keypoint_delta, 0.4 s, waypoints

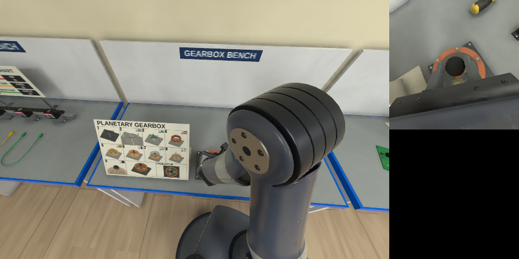R 103 632 325, 23 73 64, 94 1 -35, 40. Base. Camera 751, 0 80 61, 100 0 0

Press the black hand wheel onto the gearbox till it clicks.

R493506498506500497488500506 B500500500
